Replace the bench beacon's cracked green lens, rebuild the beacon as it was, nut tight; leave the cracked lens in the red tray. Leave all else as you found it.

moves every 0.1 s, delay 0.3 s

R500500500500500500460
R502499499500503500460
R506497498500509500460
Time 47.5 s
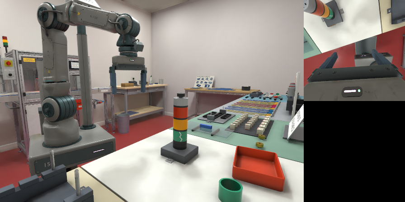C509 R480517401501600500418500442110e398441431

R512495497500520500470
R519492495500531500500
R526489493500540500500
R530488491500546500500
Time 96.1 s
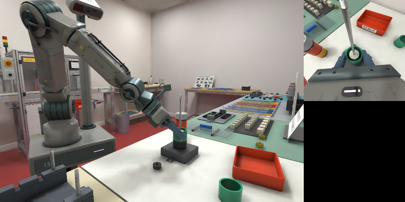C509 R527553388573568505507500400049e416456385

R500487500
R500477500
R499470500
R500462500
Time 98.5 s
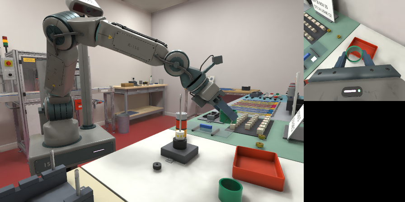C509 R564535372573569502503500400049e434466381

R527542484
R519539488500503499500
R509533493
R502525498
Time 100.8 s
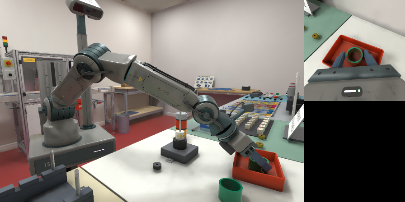C509 R581565362573568498497500400060e457491376

R469483479500516500500
R460492473500519500500
R455502470500520500500
R453508469500520501500
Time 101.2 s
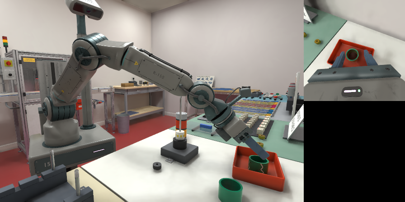C509 R576554358572568489484500401060e454482382

R453512469500520501500
R454511470500519500500
R462507476499515500500
R473504483499510501500
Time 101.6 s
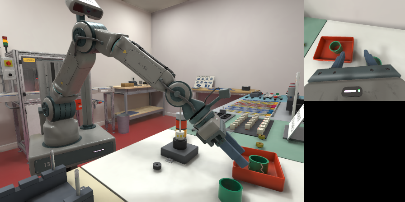C509 R557555346566568470458500409060e450469393

R486502491500505501500
R494501496
R498500499500501500500
hold
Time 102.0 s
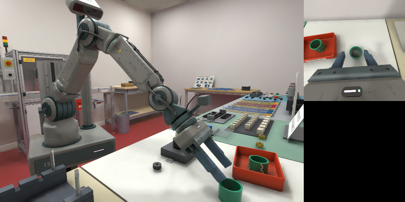C509 R544558337559568457442500419060e450465402

hold
hold
R502506500500500500506
R504512499
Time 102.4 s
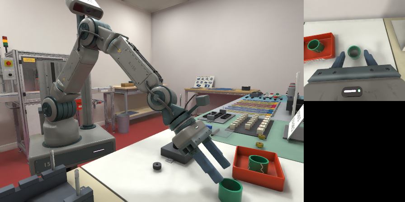C509 R543558337559568457441500420060e450465402

R508520496
R511523493
R512520492
R509513493
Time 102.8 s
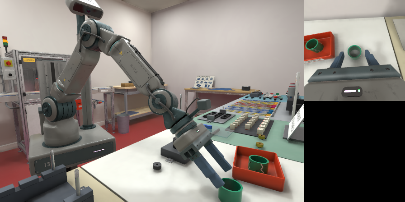C509 R544561336559568457441500419066e452466402

R504505496
hold
R500500500
hold
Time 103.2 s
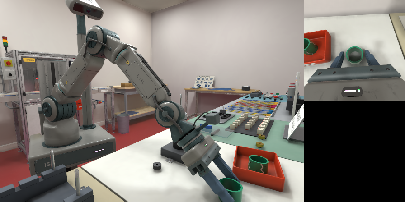C509 R548568333559568457441500420066e457472399

hold
R500500500500500500493
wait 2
R500500500500500500493
hold
